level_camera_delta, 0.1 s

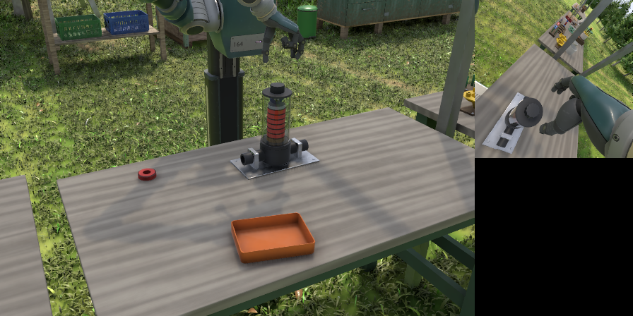R 123 387 1344, 1 100 1, 92 -1 40, 80, tips 15 -2 124, 24 91 126, 6 95 125, -10 40 66, -22 40 59. Base. Camera 738, 0 47 88, 100 1 0

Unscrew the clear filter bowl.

R500510500500500500482t500512500i500496500m500488500r500500500l500500501 B500500500
